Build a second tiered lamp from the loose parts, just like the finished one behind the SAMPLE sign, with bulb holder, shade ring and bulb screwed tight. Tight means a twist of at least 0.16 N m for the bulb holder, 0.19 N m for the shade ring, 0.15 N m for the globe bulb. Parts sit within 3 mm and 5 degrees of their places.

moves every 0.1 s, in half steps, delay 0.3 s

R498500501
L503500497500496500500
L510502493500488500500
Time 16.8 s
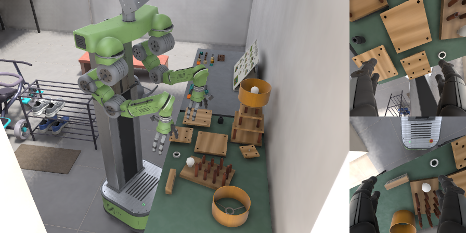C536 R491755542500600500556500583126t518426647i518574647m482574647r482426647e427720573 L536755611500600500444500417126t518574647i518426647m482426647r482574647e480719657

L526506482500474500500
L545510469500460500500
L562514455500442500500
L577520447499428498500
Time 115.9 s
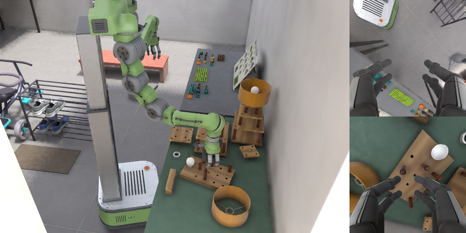C536 R547775525499600501480499598028t518478647i518522647m482522646r482479646e480717563 L465741769500600500448500585069t518543647i518457647m482457646r482543647e441704701

hold
hold
hold
hold
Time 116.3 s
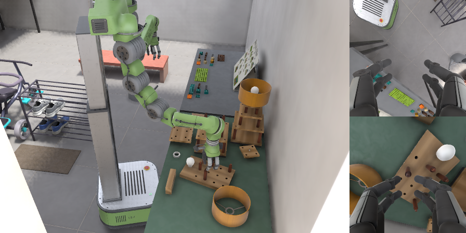C536 R547775524500600500480500598028t518478647i518522647m482522646r482479646e480717562 L465741769500600500448500585069t518543647i518457647m482457646r482543647e441704701

R499500502
hold
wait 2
R498510499
R498522499
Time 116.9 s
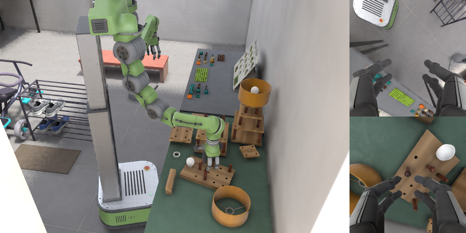C536 R547775524500600500480500598028t518478647i518522647m482522646r482479646e480717562 L465741769500600500448500585069t518543647i518457647m482457646r482543647e441704701

R498536501
R500540500
R498536501
R498524501
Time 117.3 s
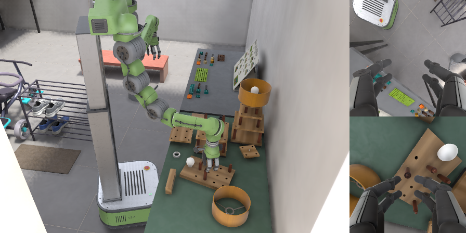C536 R547780524500600500480500598028t518478647i518522647m482522646r482479646e480718562 L465741769500600500448500585069t518543647i518457647m482457646r482543647e441704701

hold
R498502499
hold
hold
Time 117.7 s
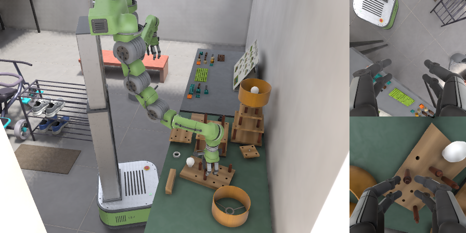C536 R547785524500600500480500598028t518478647i518522647m482522646r482479646e480719562 L465741769500600500448500585069t518543647i518457647m482457646r482543647e441704701

R500500500t500503500i500497500m500498500r500502500
R500502500t500506500i500495500m500496500r500504500
Ri500495500m500496500
Rt500504500i500496500m500496500r500504500
Rt500502499i500497499r500502500
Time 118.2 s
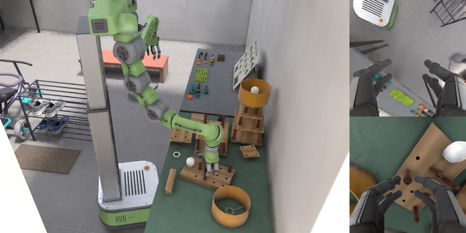C536 R547786524500600500480500598023t518481647i518520647m482520646r482480646e480719562 L465741769500600500448500585069t518543647i518457647m482457646r482543647e441704701

Rt500506498i500492497m500493498r500507498
Rt500506498i500491497m500492498r500507498
Rt500506498m500494498
Rt500506498m500496499r500504499
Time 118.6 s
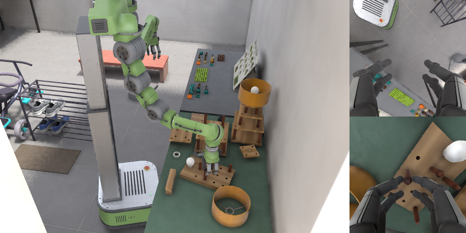C536 R547786524500600500480500598015t518485646i518516646m482516646r482485646e480719562 L465741769500600500448500585069t518543647i518457647m482457646r482543647e441704701

R498496501i500493498m500499500r500501500
R498488501t500504498i500494498m500501500r500499500
R498480501t500503499i500495499m500503501r500497501
R498472499t500502499i500497499m500504501r500496501
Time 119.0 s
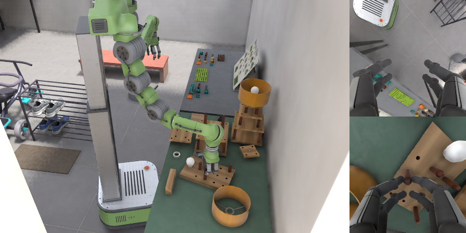C536 R547786524500600500480500598014t518486646i518516646m482509644r482491644e480719562 L465741769500600500448500585069t518543647i518457647m482457646r482543647e441704701

R496466501
R499462504i500496498
R498462515t500504499i500494498m500499500r500501500
R499456540t500505499i500492498m500497499r500504499
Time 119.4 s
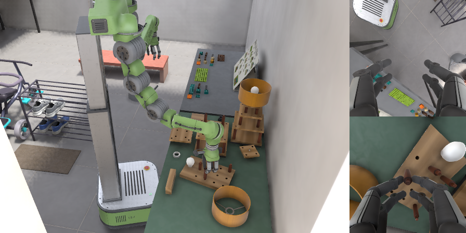C536 R547781524500600500480500598015t518485646i518516646m482512645r482488645e480718563 L465741769500600500448500585069t518543647i518457647m482457646r482543647e441704701

R500450566t500506499m500496499
R501448593t500506498
R502448610t500504498i500494498m500501500r500499500
R502450616t500503499i500495499m500503501r500497501
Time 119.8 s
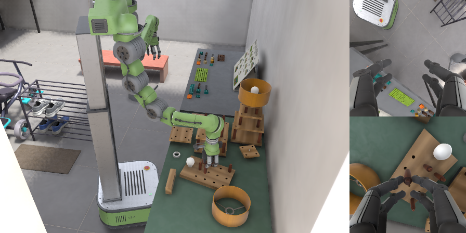C536 R547773530500600500480500598014t518485647i518515646m482511645r482489645e478718566 L465741769500600500448500585069t518543647i518457647m482457646r482543647e441704701

R502450616t500502499i500496499m500504501r500496501
R500450616i500497499
R501450614t500502499m500503501r500497501
R501452612i500498499
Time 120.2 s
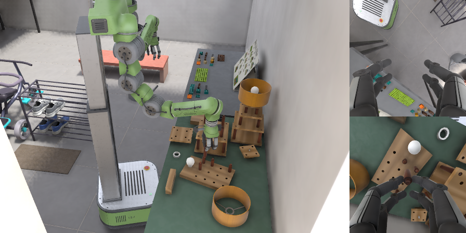C536 R548762552500600499480501598015t518485647i518516647m482512645r482488645e475718574 L465741769500600500448500585069t518543647i518457647m482457646r482543647e441704701

R501458606
R500478587i500496499m500499500r500501500
R500498565t500503499i500495498
R500516535m500498499r500502499
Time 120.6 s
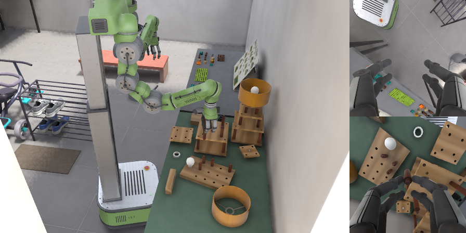C536 R548752575500600499480501598015t518485647i518516647m482515646r482485646e475714579 L465741769500600500448500585069t518543647i518457647m482457646r482543647e442704701

R499524513
R498518499i500496499
hold
Ri500495498
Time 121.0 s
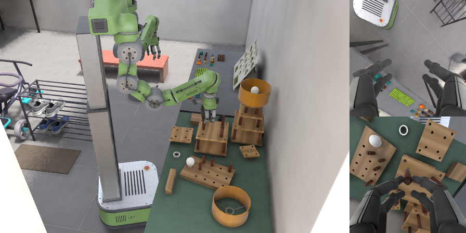C536 R548753587500600499480501598015t518485647i518516646m482513645r482487645e476716582 L465741770500600500448500585069t518543647i518457647m482457646r482543647e441704701

hold
R498502501
R498510501t500504499
R498520501m500499500r500501500
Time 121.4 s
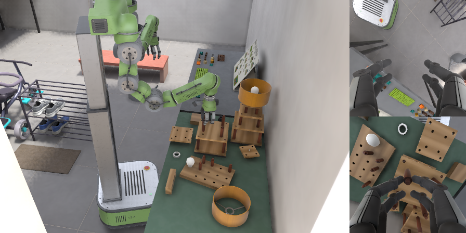C536 R548754587500600500480500598015t518485647i518516646m482513645r482487645e475716582 L465741769500600500448500585069t518543647i518457647m482457646r482543647e441704701

R499524498
R499522498
R498518499t500503499i500496499m500501500r500499500
R498516499t500502499i500497499m500502501r500498501
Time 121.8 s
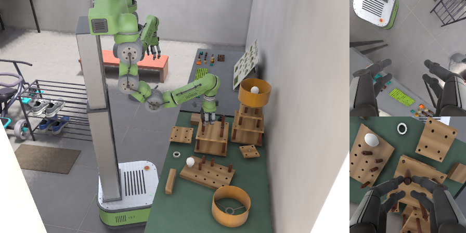C536 R548758587500600500480500598015t518485647i518516646m482512645r482488645e475718582 L465741769500600500448500585069t518543647i518457647m482457646r482543647e441704701

hold
R498502499i500498500m500502501r500498501
hold
Ri500497499
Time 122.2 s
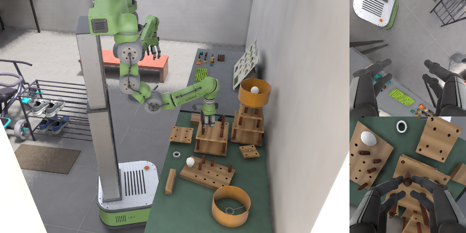C536 R548761587500600500480500598015t518485647i518516646m482513645r482487645e474719582 L465741769500600500448500585069t518543647i518457647m482457646r482543647e441704701

hold
R499494498
R499490498i500496499
R499488496m500499500r500501500
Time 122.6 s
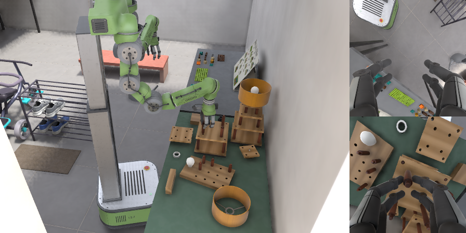C536 R548761587500600500480500598015t518485646i518516647m482514646r482486646e474719582 L465741769500600500448500585069t518543647i518457647m482457646r482543647e441704701

R496490493
hold
hold
Ri500497499m500501500r500499500
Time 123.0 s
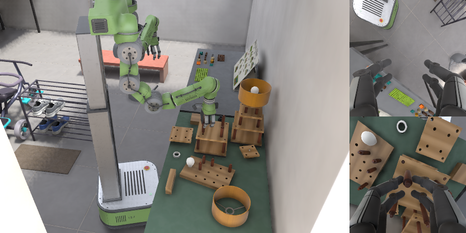C536 R548759587500600500480500598015t518485646i518516647m482514646r482486646e474719582 L465741769500600500448500585069t518543647i518457647m482457646r482543647e441704701

hold
Rt500501500i500498499m500502500r500498500
R500504500
R498510501t500502500i500496499m500500499r500501500
R498514501t500503499m500498500
R499514498t500504499i500495499m500498500
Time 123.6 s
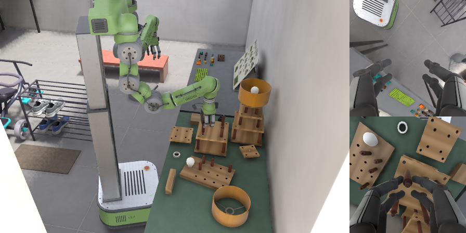C536 R548759587500600500480500598016t518485647i518516646m482515646r482485646e474719582 L465741769500600500448500585069t518543647i518457647m482457646r482543647e441704701

R499512498t500503499i500496499
R499512496m500501500
R498508499t500502499i500497499r500499500
hold
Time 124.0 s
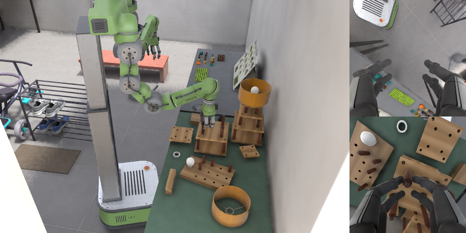C536 R548762587500600500480500598015t518485647i518516647m482514646r482486646e474720582 L465741769500600500448500585069t518543647i518457647m482457646r482543647e441704701

Rt500501499i500498499r500498500
Rm500501500
hold
Rt500504499i500494498m500497499r500504499
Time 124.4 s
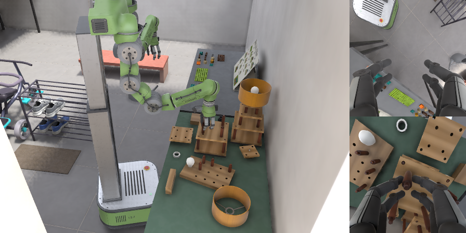C536 R548763587500600500480500598015t518485647i518516647m482515646r482486646e474720582 L465741769500600500448500585069t518543647i518457647m482457646r482543647e441704701

Rt500506498i500491497m500494498r500507498
R499498496t500507498m500494498
Rt500506498
Rt500504499i500494498m500500501r500499500
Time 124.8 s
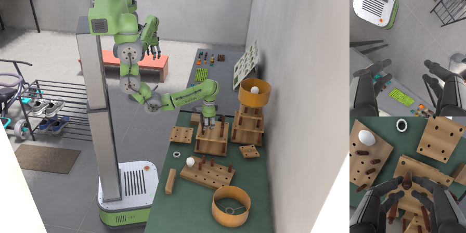C536 R548763587500600500480500598015t518485646i518516646m482514645r482486646e474720581 L465741769500600500448500585069t518543647i518457647m482457646r482543647e441704701

R498500499t500503499i500495499m500503501r500497501
Ri500496499m500504501r500496501
R498496499t500502499i500497499m500504501r500496501
R498488499i500497499r500497501
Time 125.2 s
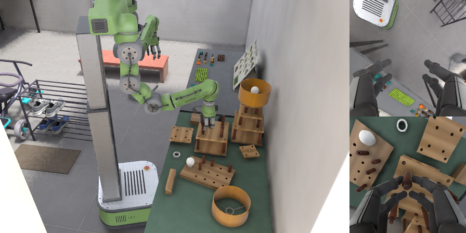C536 R548763587500600500480500598014t518485647i518515646m482510645r482490644e474720581 L465741769500600500448500585069t518543647i518457647m482457646r482543647e441704701

R499486498i500498499m500502501r500497501
R500490500i500497499r500499500
Ri500496499m500499500r500501500
R498498499t500503499i500494498m500498499
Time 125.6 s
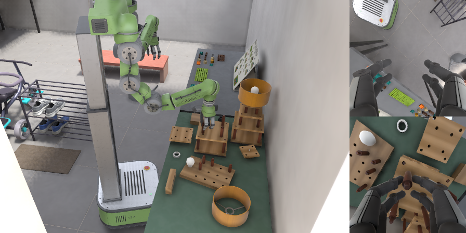C536 R548761587500600500480500598015t518485647i518516647m482514646r482486646e474720581 L465741769500600500448500585069t518543647i518457647m482457646r482543647e441704701

Rt500504499r500502499
R499502498
R499508498t500503499i500495499r500501500
R499512496i500496499m500500501r500499501
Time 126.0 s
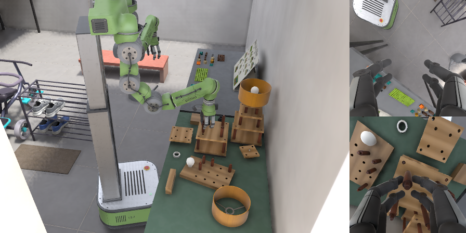C536 R548761587500600500480500598015t518485646i518516647m482513645r482486646e474720581 L465741769500600500448500585069t518543647i518457647m482457646r482543647e441704701

R497514497m500501501
R498512499t500502500i500497499m500502501r500498501
R498512499
R498510499
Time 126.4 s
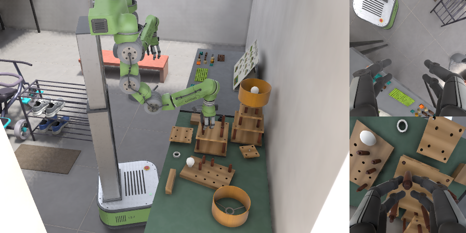C536 R548763586500600500480500598015t518485647i518516647m482513646r482487646e474720581 L465741769500600500448500585069t518543647i518457647m482457646r482543647e441704701

Rt500502499i500498499m500501500r500499500
Rm500501500
Rt500501499r500499500
Rm500501500
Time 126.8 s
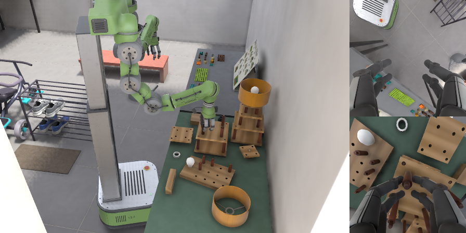C536 R548765586500600500480500598015t518485647i518516647m482515646r482485646e473721581 L465741769500600500448500585069t518543647i518457647m482457646r482543647e441704701

Rt500501500i500499500
Rt500501500i500500501m500499500
Rt500499500i500501500m500501500
Rt500498500i500502500m500502500r500498500
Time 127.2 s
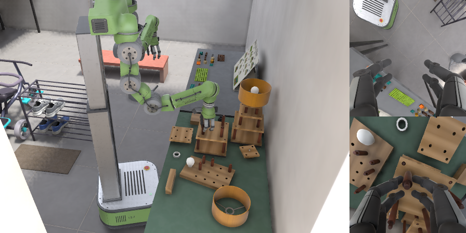C536 R548765586500600500480500598016t518485647i518516647m482516646r482484646e473721581 L465741769500600500448500585069t518543647i518457647m482457646r482543647e441704701

Rt500497500i500502499m500503500r500497500
Rt500496500i500504500m500504500r500496500
Rt500491500i500508500m500509500r500491500
Rt500487500i500513500m500514501r500486501
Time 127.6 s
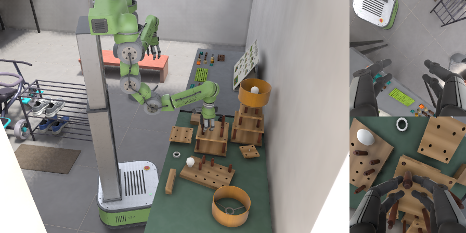C536 R548765586500600500480500598019t518483647i518518647m482517646r482484646e473721581 L465741769500600500448500585069t518543647i518457647m482457646r482543647e441704701

Rt500484499i500516499m500517500r500483500
Rt500483499i500518499m500518500r500481500
Rt500483500i500518500m500519500r500481500
Rt500483500i500519500m500519500r500481500
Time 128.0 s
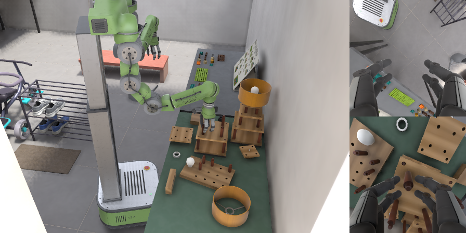C536 R548765586500600500480500598040t518472647i518528647m482528647r482473647e473721581 L465741769500600500448500585069t518543647i518457647m482457646r482543647e441704701

Rt500483500i500519500m500519500r500482500
Rt500481500i500518500m500518500r500482500
Rt500483500i500518500m500518500r500482500
Rt500486500i500515499m500515499r500485499
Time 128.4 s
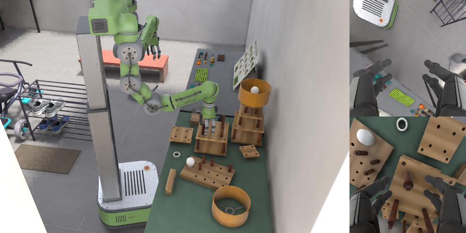C536 R548765586500600500480500598085t518450647i518550647m482550647r482449647e473721581 L465741769500600500448500585069t518543647i518457647m482457646r482543647e441704701

hold
Rt500495500i500503500
Rr500499500
Rt500500499
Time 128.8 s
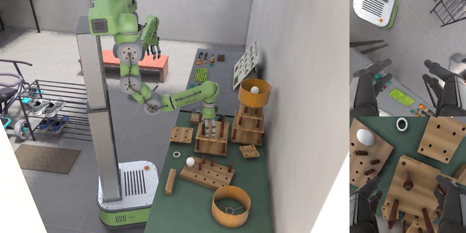C536 R548765586500600500480500598126t518427647i518573646m482573646r482427646e473721581 L465741769500600500448500585069t518543647i518457647m482457646r482543647e441704701

Rt500501500
hold
hold
hold
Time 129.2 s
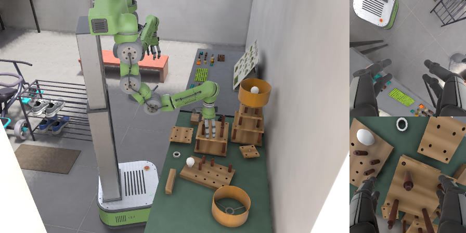C536 R548765586500600500480500598126t518426647i518574647m482574646r482426646e473721581 L465741769500600500448500585069t518543647i518457647m482457646r482543647e441704701

R499494498
R499486498
R498478499
R498470499
R498466499
R500462500
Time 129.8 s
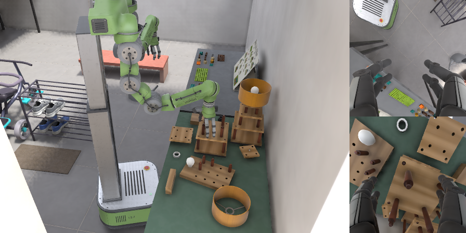C536 R548763586500600500480500598126t518426647i518574647m482574646r482426646e474720581 L465741769500600500448500585069t518543647i518457647m482457646r482543647e441704701

R500464500
R498464501
R493466510500502500500
R486470525500504500500
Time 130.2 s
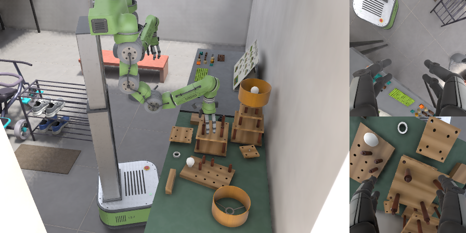C536 R548756587500600500480500598126t518426647i518574647m482574646r482426646e475717582 L465741769500600500448500585069t518543647i518457647m482457646r482543647e441704701

R478478546500508500500
R469488567501512502500
R460500578501514502500
R450512581500514500500
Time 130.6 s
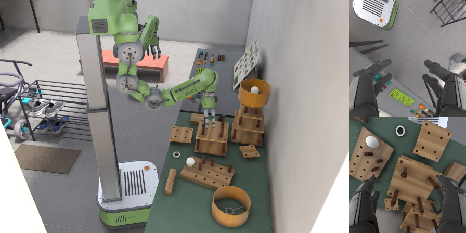C536 R546750592500600500483500599126t518426647i518574647m482574646r482426646e474715583 L465741769500600500448500585069t518543647i518457647m482457646r482543647e441704701

R442526566502514499500
R438536547502512499500
R430546526502512501500
R424552511502514501500
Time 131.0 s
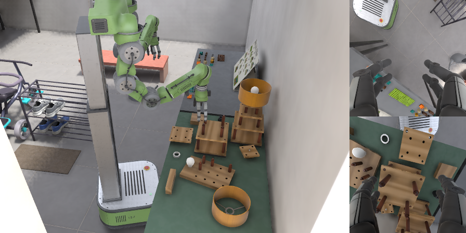C536 R536752608501600499493501600126t518426647i518574647m482574646r482426646e468717586 L465741770500600500448500585069t518543647i518457647m482457646r482543647e441704701

R426558502502514501500
R436558495500512500500
R451566495500512500500
R465578495501514502500
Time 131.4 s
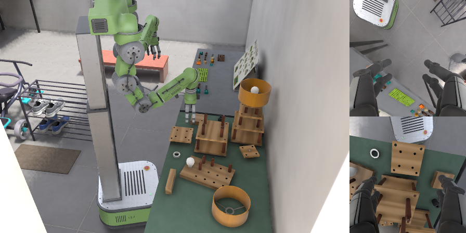C536 R521762612500600500503500600126t518426647i518574647m482574646r482426646e455725582 L465741769500600500448500585069t518543647i518457647m482457646r482543647e442704701

R481578497502512501500
R489568497502510499500
R495550497501508498500
R498532499
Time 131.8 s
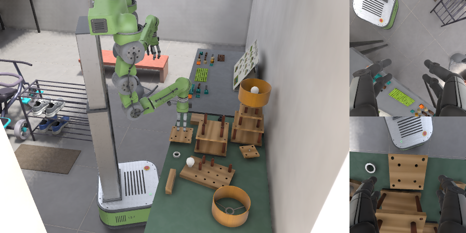C536 R514778611499600500512500599126t518426647i518574647m482574646r482426646e446728578 L465741769500600500448500585069t518543647i518457647m482457646r482543647e442704701

R499516498500502500500
Re498480499
Re496480499
R498500499
